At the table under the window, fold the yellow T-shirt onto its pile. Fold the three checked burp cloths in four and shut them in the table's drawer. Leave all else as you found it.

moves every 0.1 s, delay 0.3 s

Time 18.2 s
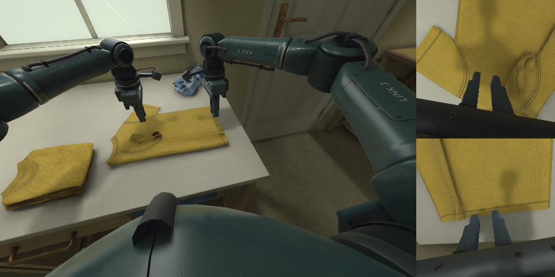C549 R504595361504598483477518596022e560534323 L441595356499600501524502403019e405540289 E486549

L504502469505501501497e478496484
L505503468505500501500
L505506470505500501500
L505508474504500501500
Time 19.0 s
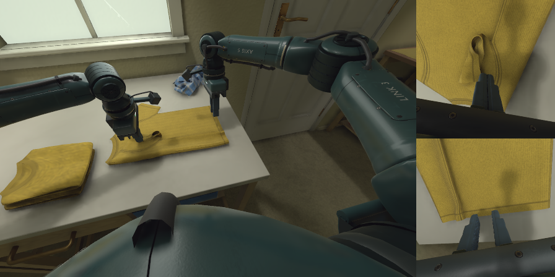C549 R504594361504598483477518596022e560534323 L444597332496599516523516404000e387539277 E486549

L500508499
L500503500
hold
hold
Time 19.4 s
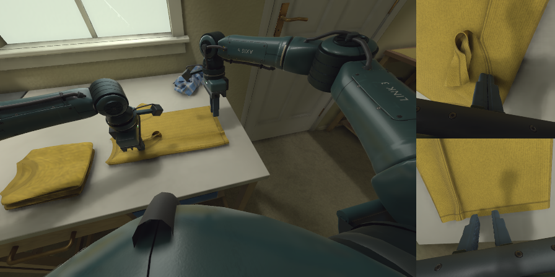C549 R504594361504598483477518596022e560534323 L444603329496598517523518404000e386542276 E486549

hold
L499500504
L498500509
L498500514500500499500
L497500517499500499500
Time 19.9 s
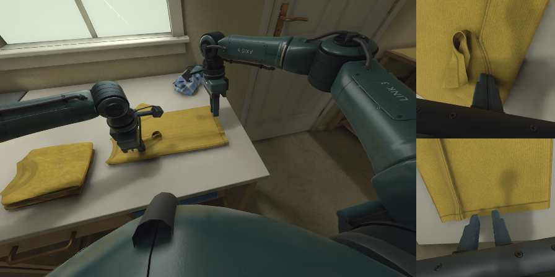C549 R504594361504598483477518596022e560534323 L444604330496598517523518404000e387542276 E486549

L496500518
L495500518499500500500
L495500517499500500500
L495500518498500500500
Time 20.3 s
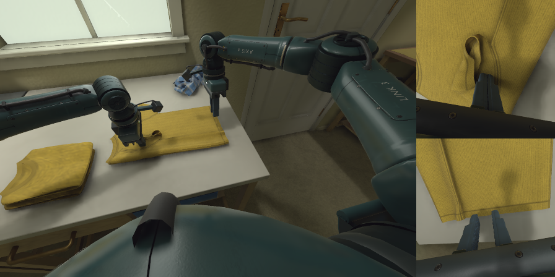C549 R504594361504598483477518596022e560534323 L443604335497599516523516404000e388543277 E486549

L496500518
L496500518498500499500
L495500519498500499500e510498507
L495501520498500499500e513496510
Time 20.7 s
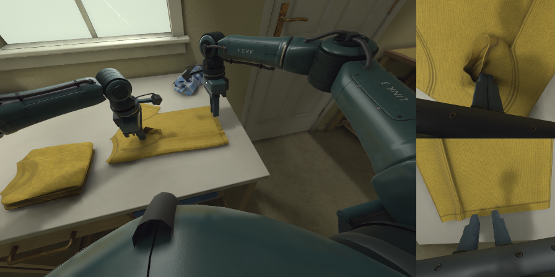C549 R504594361504598483477518596022e560534323 L441604343497599514523514404000e392543280 E486549

L496501519498500499500e513499509
L495500518497500500500
L495499515497500500500
L497499512497500499500
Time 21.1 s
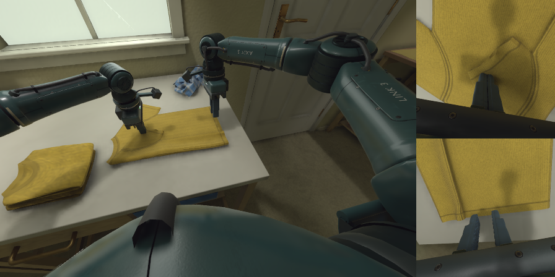C549 R504595361504598483477518596022e560534323 L439605352498599510523510403000e398544285 E486549

L498494510497500499500
L498489508497500499500
L499484506497500499500
L499483504497500500500
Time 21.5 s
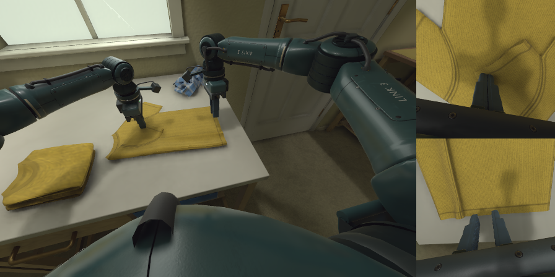C549 R504595361504598483477518596022e560534323 L438605357499600505523505403000e402544287 E486549

L499486503498500500500
L500491501
L500495500499500500500
hold
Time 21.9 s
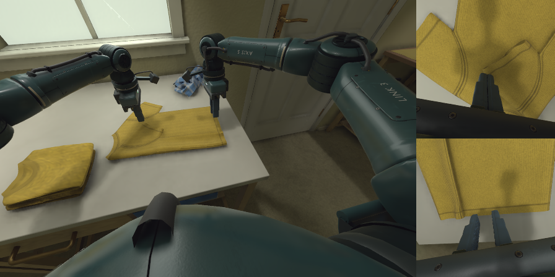C549 R504595361504598483477518596022e560534323 L437598359500600501523501403000e407542290 E486549

hold
hold
hold
B508503501
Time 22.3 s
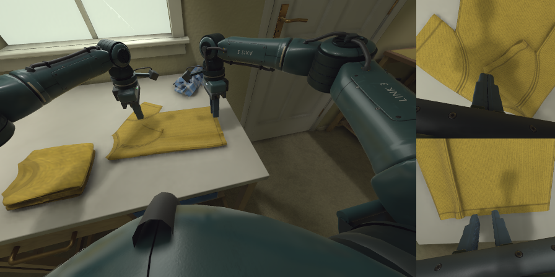C549 R504595361504598483477518596022e560534323 L437597359500600500523500403000e408541290 E486549

B523508502
B539514503
B547516504
B547516504
B538513503
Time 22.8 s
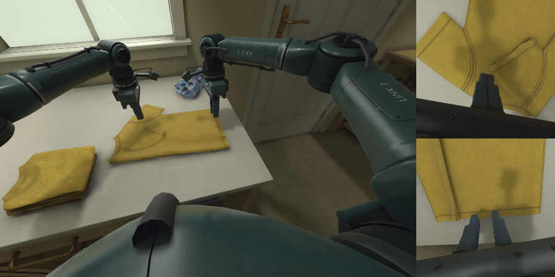C549 R504595361504598483477517596022e561535322 L437596360500600500523500403000e409541289 E486548

B524509502
hold
hold
hold
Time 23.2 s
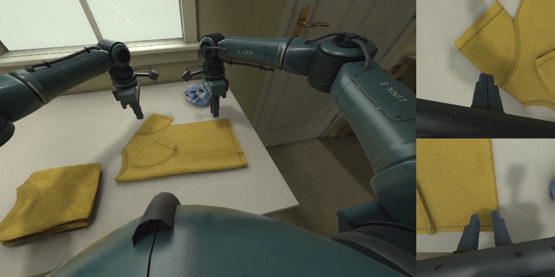C549 R504596361504598482477518596022e560534323 L438597359500600500523499403000e408541290 E486549

hold
hold
hold
R505501500502501500510 L505500504500502500532
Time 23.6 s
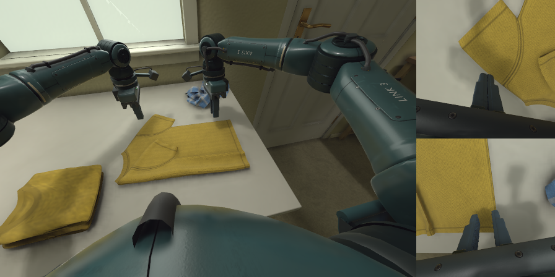C549 R504595361504598483477518596022e560534323 L437597359500600500523500403000e408541291 E486549

R510503499505502501500 L510502509500504500500
R514506499507503502500 L516504513500505500500
R516508499509503502500 L518506514500506500500
R516510499509503502500 L518508514500507500500
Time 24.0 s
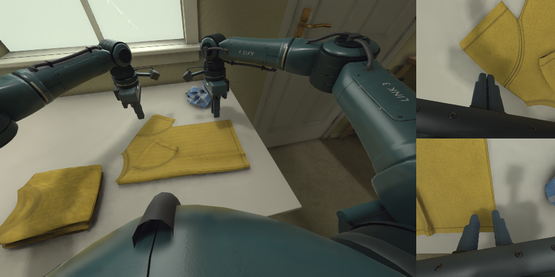C549 R505596361504599485478516596027e561534323 L439597361500600500521500402005e409541291 E486549

R516512499508503502500 L517510512501507500500
R514514499 L514512509501506500500
R511514499 L510514506500505500500
R507512500500500500500 L507512504500504500500
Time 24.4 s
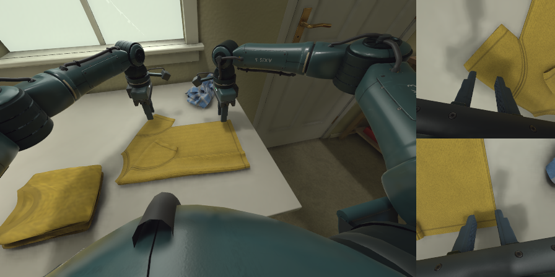C549 R513600361500600499483501599032e575535320 L447600367500600500511500401032e423543296 E486549

R505509500 L505509503
R502505500 L502505502500501500500
hold
hold
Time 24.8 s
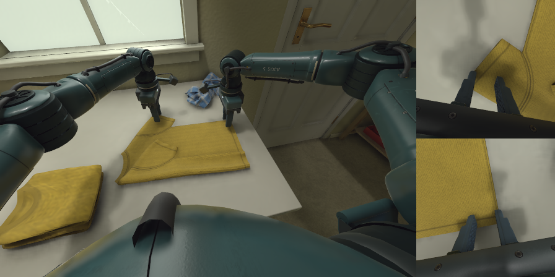C549 R516605361500600500483500599032e578536319 L450605368500600500505500400032e428545296 E486549

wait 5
R500501500 L501500500
R500502500 L501502500
R500503500 L500503500
R500504500 L500504500
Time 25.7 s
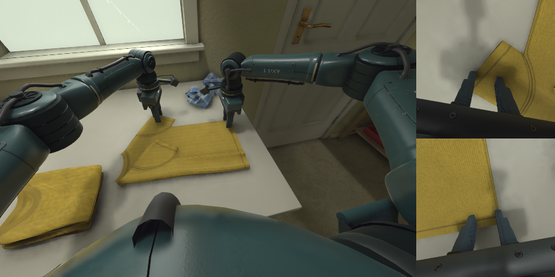C549 R516605361500600500483500599032e578537319 L450605369500600500505500400032e430545297 E486549

R500504500 L500504500
R500504500 L500505500
hold
hold
